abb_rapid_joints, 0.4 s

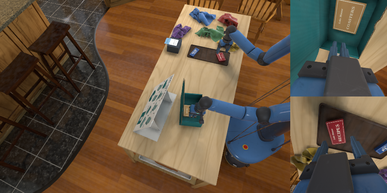R joints 51 10 94 0 -104 -151, 344 -534 80, 0 1 -100, 98 17 0, 70. L joints -13 30 68 1 -85 -82, 646 81 107, 20 -7 -98, -97 9 -21, 13. Torso joints 670. Base. Camera 862 605 1296, 9 -49 -87, -100 -5 -7
T_ROB_R: MoveAbsJ [50.5,9.6,94.4,0.2,-104.2,-150.5], vmax, fine, tool0;
T_ROB_R: g_MoveTo 69.9;
T_ROB_L: MoveAbsJ [-12.8,30.2,67.6,1.4,-85.5,-82.5], vmax, fine, tool0;
T_ROB_L: g_MoveTo 13.0;
Set_torso [669.9];
Set_base [0.0,0.0,0.0];

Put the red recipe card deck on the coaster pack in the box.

T_ROB_R: MoveAbsJ [50.1,7.4,88.2,0.0,-95.3,-149.4], vmax, fine, tool0;
T_ROB_L: MoveAbsJ [-12.9,30.2,67.5,1.3,-85.5,-82.5], vmax, fine, tool0;
